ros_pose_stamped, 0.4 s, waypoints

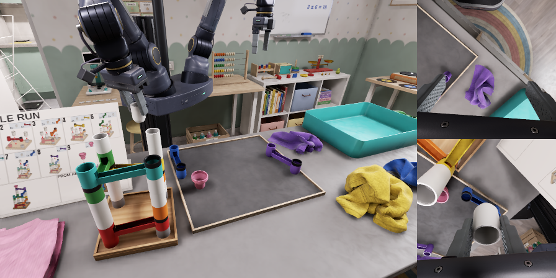R 313 -483 1068, -2 26 -97, -100 -9 -1, 35. L 431 99 1178, 0 0 -100, 0 100 0, 110. Base. Camera 794 -842 1298, -48 72 -50, 83 56 1
right_pose: {position: {x: 0.3131, y: -0.4827, z: 1.0685}, orientation: {x: -0.733, y: 0.667, z: 0.095, w: 0.090}}
right_gripper: {position: 0.0350}
left_pose: {position: {x: 0.4311, y: 0.0991, z: 1.1782}, orientation: {x: 0.000, y: 1.000, z: 0.001, w: 0.000}}
left_gripper: {position: 0.1100}
base: {forward: 0.0000, left: 0.0000, turn_left: 0.000}

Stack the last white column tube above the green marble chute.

right_pose: {position: {x: 0.3102, y: -0.5741, z: 1.0994}, orientation: {x: -0.688, y: 0.715, z: 0.088, w: 0.095}}
right_gripper: {position: 0.0292}
